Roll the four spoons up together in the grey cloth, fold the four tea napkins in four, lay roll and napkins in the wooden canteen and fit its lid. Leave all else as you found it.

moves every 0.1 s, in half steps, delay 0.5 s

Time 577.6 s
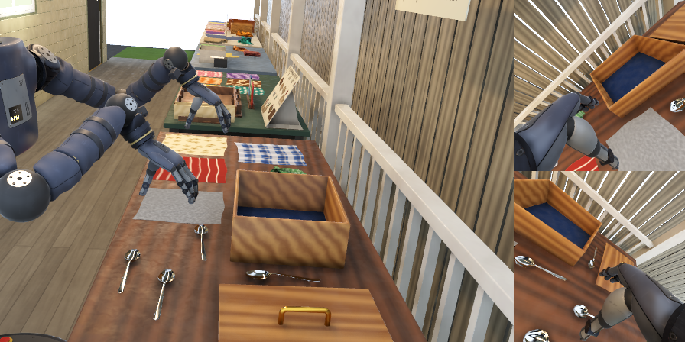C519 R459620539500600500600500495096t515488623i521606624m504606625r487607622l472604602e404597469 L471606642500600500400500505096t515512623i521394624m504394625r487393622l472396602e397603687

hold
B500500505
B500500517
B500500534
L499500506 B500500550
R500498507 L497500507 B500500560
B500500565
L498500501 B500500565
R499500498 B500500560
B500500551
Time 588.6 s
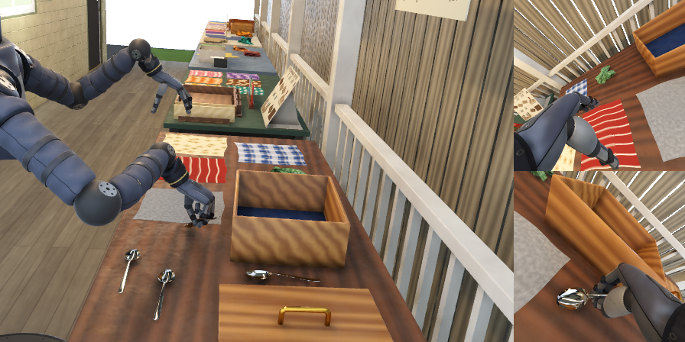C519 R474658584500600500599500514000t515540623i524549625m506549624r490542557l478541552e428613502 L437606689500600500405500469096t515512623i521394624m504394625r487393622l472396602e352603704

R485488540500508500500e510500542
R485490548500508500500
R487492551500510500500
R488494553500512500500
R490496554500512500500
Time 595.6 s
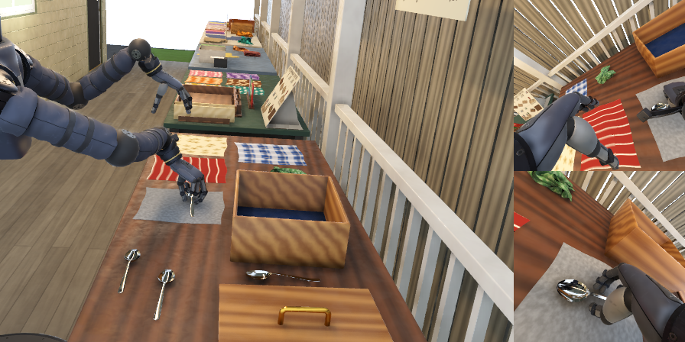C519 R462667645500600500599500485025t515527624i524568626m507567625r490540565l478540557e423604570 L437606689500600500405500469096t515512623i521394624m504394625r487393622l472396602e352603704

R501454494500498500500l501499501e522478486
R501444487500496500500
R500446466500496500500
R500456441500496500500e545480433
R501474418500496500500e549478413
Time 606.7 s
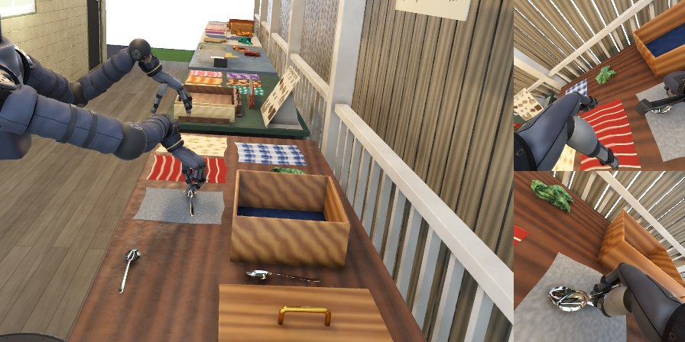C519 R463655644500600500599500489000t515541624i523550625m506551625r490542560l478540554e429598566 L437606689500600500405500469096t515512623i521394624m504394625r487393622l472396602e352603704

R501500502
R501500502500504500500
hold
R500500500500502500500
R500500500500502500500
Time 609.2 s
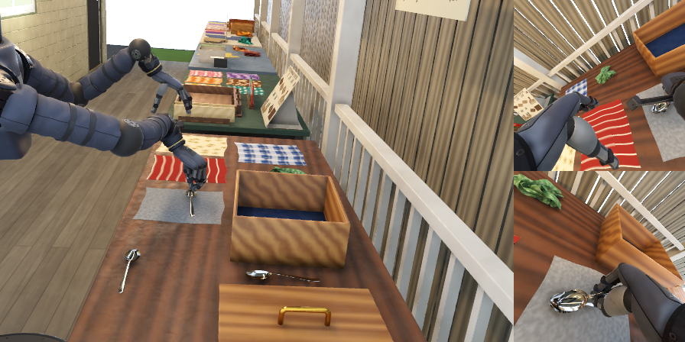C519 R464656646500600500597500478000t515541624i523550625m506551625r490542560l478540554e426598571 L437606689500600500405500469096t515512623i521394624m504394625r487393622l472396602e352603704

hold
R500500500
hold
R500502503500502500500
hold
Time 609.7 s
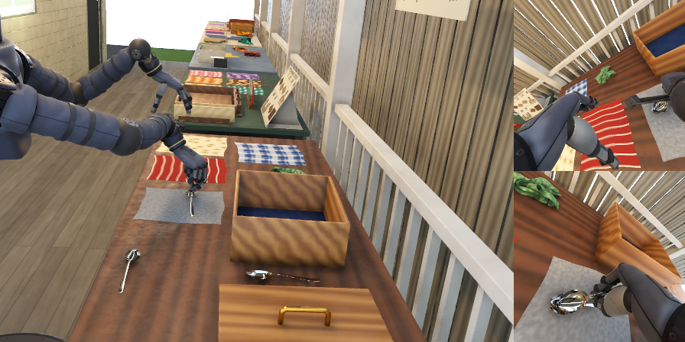C519 R464656646500600500597500475000t515541624i523550625m506551625r490542560l478540554e425598573 L437606689500600500405500469096t515512623i521394624m504394625r487393622l472396602e352603704

R501504502500502500500
R502506499
R498508501
R497510500
R497510500
R499506498500498500500
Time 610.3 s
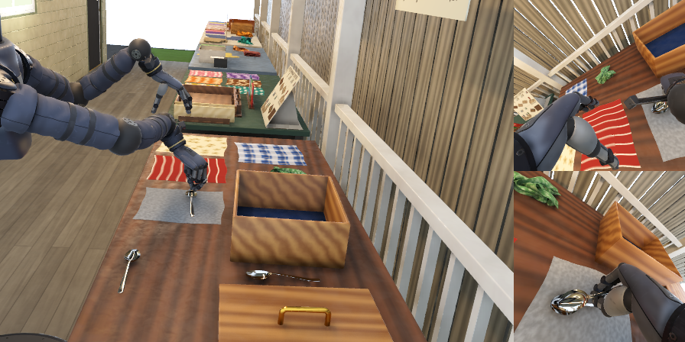C519 R464656646500600500597500474000t515541624i523550625m506551625r490542560l478540554e424598574 L437606689500600500405500469096t515512623i521394624m504394625r487393622l472396602e352603704

R499504498
R499504498500498500500
R499504498500498500500
R499502498500498500500
R500502500500498500500
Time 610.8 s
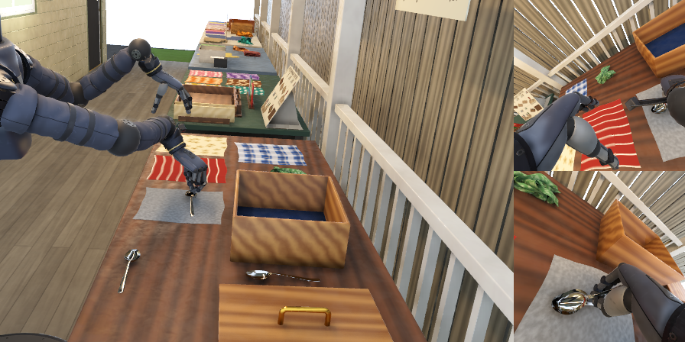C519 R464658646500600500596500473000t515541624i523550625m506551625r490542560l478540554e423599574 L437606689500600500405500469096t515512623i521394624m504394625r487393622l472396602e352603704

R500504500500496500500
R497504500
R499502498500498500500
R499502498500498500500
R499504498500498500500
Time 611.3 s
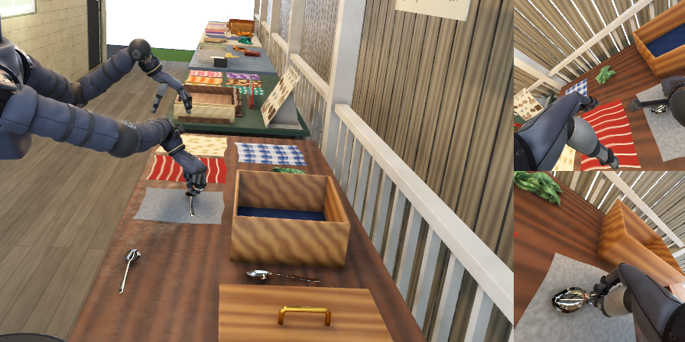C519 R464660646500600500597500475000t515541624i523550625m506551625r490542560l478540554e423599573 L437606689500600500405500469096t515512623i521394624m504394625r487393622l472396602e352603704

R499504498500498500500
R499502498500498500500
R497502500500498500500
R497504500500496500500
R499504498
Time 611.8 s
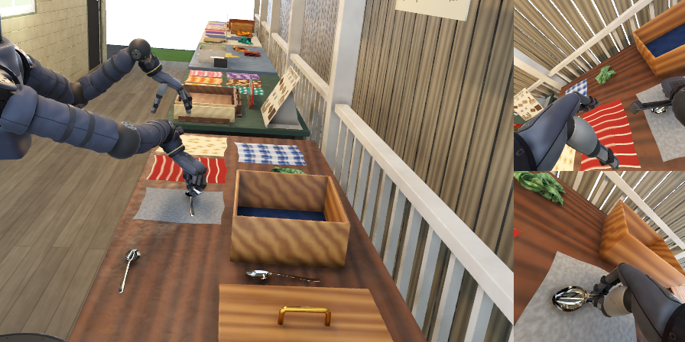C519 R463661646500600500598500478000t515541624i523550625m506551625r490542560l478540554e424600573 L437606689500600500405500469096t515512623i521394624m504394625r487393622l472396602e352603704

hold
R499502498500498500500
R499504498
R499504498500498500500
R500504500500498500500
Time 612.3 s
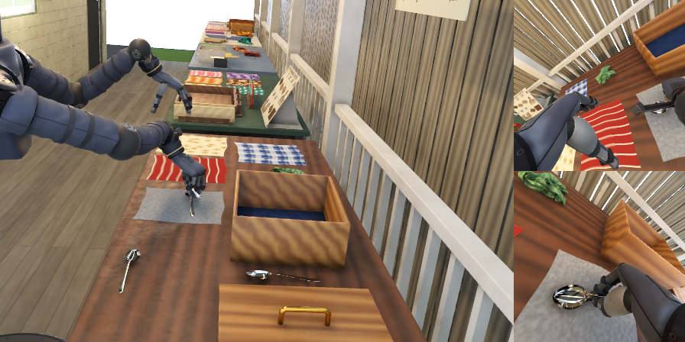C519 R463662646500600500598500480000t515540624i523550625m506551625r490542560l478540554e424601572 L437606689500600500405500469096t515512623i521394624m504394625r487393622l472396602e352603704

R500502500500498500500
R499502498500498500500t501503499
R499502498500498500500
R499502498500498500500
hold
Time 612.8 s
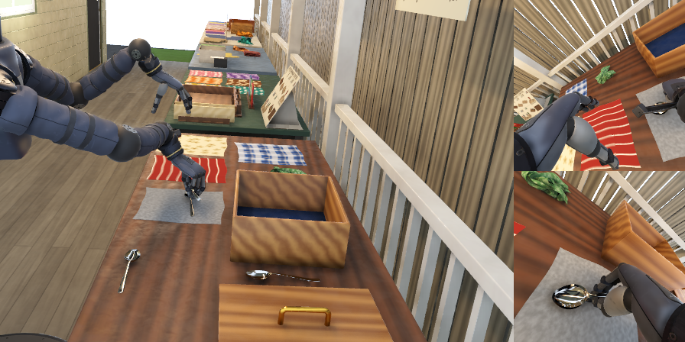C519 R463663645500600500598500482000t515540624i523550625m506551625r490542560l478540554e424601571 L437606689500600500405500469096t515512623i521394624m504394625r487393622l472396602e352603704

hold
hold
hold
R497502500500498500500t501501500i500499500m500501500
R496502501t500495500i501506501m500507500r500500502l500500502
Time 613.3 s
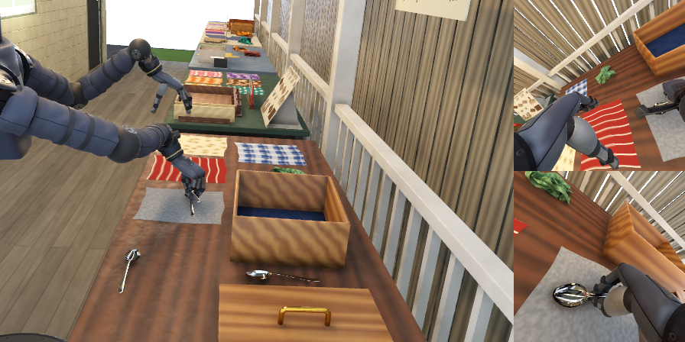C519 R463664645500600500599500484000t515541624i523550625m506551625r490542560l478540554e424602570 L437606689500600500405500469096t515512623i521394624m504394625r487393622l472396602e352603704

Rt500488501i501513501m500514501
R497502500503500500500t500486501i501518501m500515501r500497504l501498504
Rt500488501i500513500r500498504
R500500500500500500500t500494500l501499503
Rt500498500i499501499
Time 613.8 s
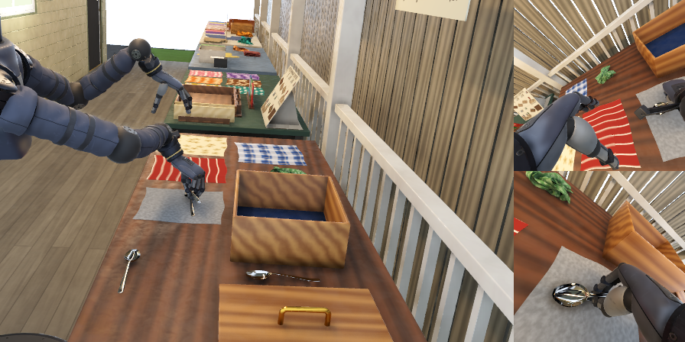C519 R462664645500600500599500485000t515541624i524550625m506551625r490542560l478540554e424602570 L437606689500600500405500469096t515512623i521394624m504394625r487393622l472396602e352603704

hold
Rr500500501
R499496498
R500484497e509488496
R500468497500498500500e516480491
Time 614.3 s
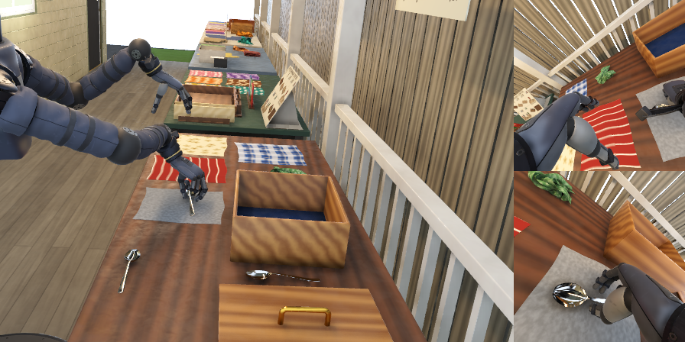C519 R462664645500600501599500485026t515526625i524567626m506567626r490540565l479539559e424602570 L437606689500600500405500469096t515512623i521394624m504394625r487393622l472396602e352603704

R497452492
R496444483500496500500
R491450460500494500500
R485464434498494501500
R481480415498496501500e537502414
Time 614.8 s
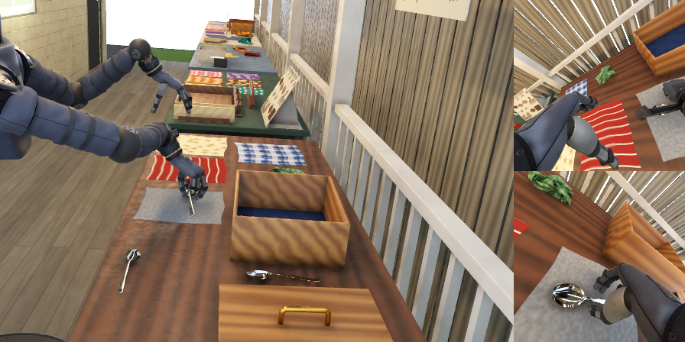C519 R462662645500600500599500485026t515526625i524567625m506567626r490540566l479539560e425601569 L437606689500600500405500469096t515512623i521394624m504394625r487393622l472396602e352603704

R477494406500496500500e531506406
R476502401500496500500e525508404
R476504401498496501500
R476504401498496501500
R476504401498494501500
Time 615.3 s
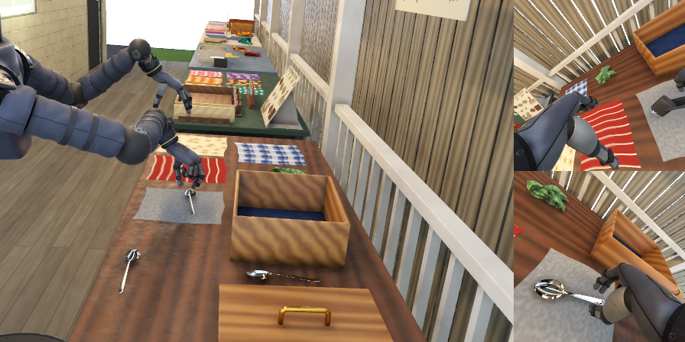C519 R459650634500600500599500490026t515526625i524567625m506567626r490540566l479539560e433598558 L437606689500600500405500469096t515512623i521394624m504394625r487393622l472396602e352603704

R475502400
R476502401498496501500e496492402
R476502404498494501500e490488404
R476502404e483488401
R476502401498496501500e475486400
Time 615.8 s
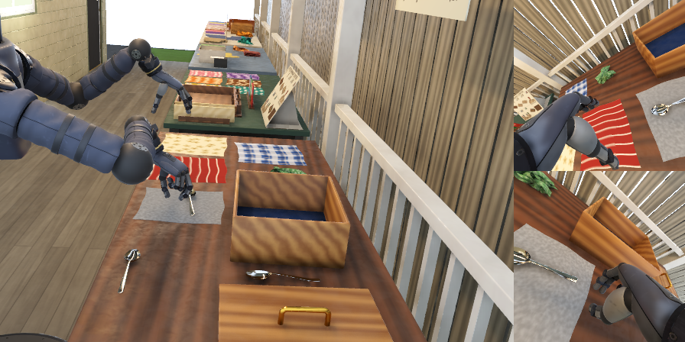C519 R452650607501600500600499494026t515526625i524567625m506567626r490540566l479539560e439600531 L437606689500600500405500469096t515512623i521394624m504394625r487393622l472396602e352603704

R476502401500496500500e468480397
R476502404501496502500
R477502403498496501500
R477502403498494501500
R478506407
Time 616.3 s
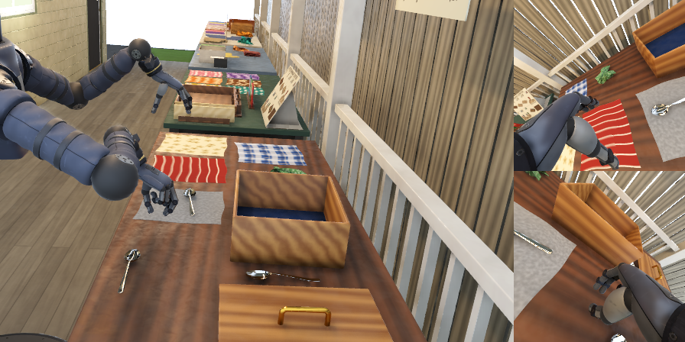C519 R446650580500600500600500498026t515526625i524567625m506567626r490540566l479539560e437599504 L437606689500600500405500469096t515512623i521394624m504394625r487393622l472396602e352603704

R482516420500496500500
R485528434
R492538454
R496542471
R499544481e493500493
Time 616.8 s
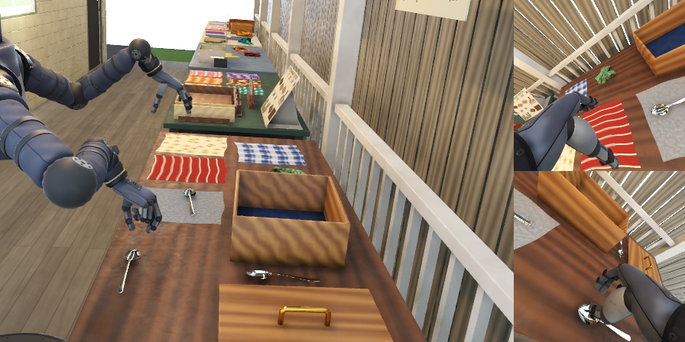C519 R439650553500600500600500503026t515526625i524567625m506567626r490540566l479539560e424591475 L437606689500600500405500469096t515512623i521394624m504394625r487393622l472396602e352603704

R498542487
R500532490
R500522493
R499512496
hold
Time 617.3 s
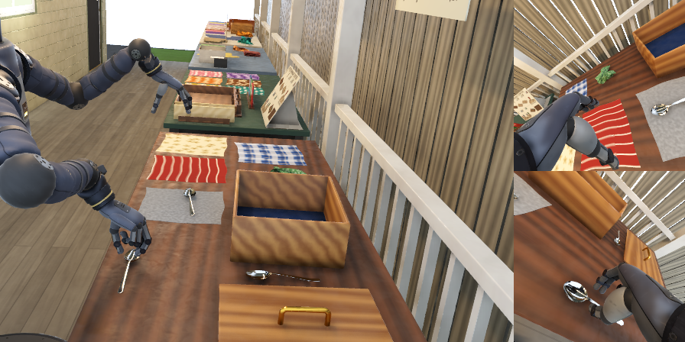C519 R436660539500600500600500505026t515526625i524567625m506567626r490540566l479539560e410586460 L437606689500600500405500469096t515512623i521394624m504394625r487393622l472396602e352603704

hold
hold
hold
Rt500505500i500497500m500495500
Rt500506500i500496500
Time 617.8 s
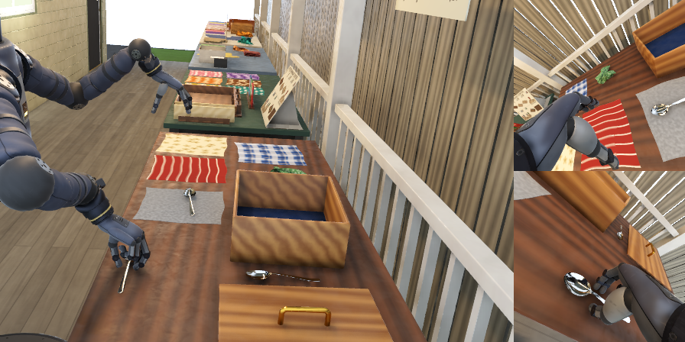C519 R436666536500600500600500505026t515526625i524567625m506567626r490540566l479539560e410587460 L437606689500600500405500469096t515512623i521394624m504394625r487393622l472396602e352603704

Rt500506500i500496500m500494500
Rt500506500i500496500m500494500
Rt500505500i500496500m500494500
Rt500505500i500496500m500494500
Rt500505499i500495500m500494499
Rt500505499i500495500m500494499
Rt500501500i500495500m500499500
Ri500495500
